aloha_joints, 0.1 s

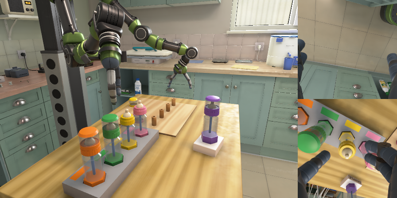R joints 36 18 101 -19 -85 -152, 489 -561 1074, 0 2 -100, -37 93 2, 55, tips 0 -37 145, 12 36 147, -12 35 146. L joints 0 39 37 0 -116 0, 601 220 896, 0 0 -100, -100 0 0, 126, tips 0 75 145, 12 -74 147, -12 -74 147. Torso joints 765. Base. Camera 748 -1087 1262, -26 91 -33, 96 26 -2
[0.000, 0.685, 0.638, -0.001, -2.022, 0.000, 1.00, 0.000, 0.075, 0.145, 0.012, -0.074, 0.147, -0.012, -0.074, 0.147, 0.631, 0.321, 1.771, -0.337, -1.492, -2.653, 0.44, 0.000, -0.037, 0.145, 0.012, 0.036, 0.147, -0.012, 0.035, 0.146, 0.765, 0.000, 0.000, 0.000]

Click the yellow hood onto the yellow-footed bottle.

[0.000, 0.685, 0.637, 0.000, -2.021, 0.000, 1.00, 0.000, 0.075, 0.145, 0.012, -0.074, 0.147, -0.012, -0.074, 0.147, 0.528, 0.179, 1.921, -0.370, -1.519, -2.607, 0.44, 0.000, -0.037, 0.145, 0.012, 0.036, 0.147, -0.012, 0.036, 0.146, 0.765, 0.000, 0.000, 0.000]
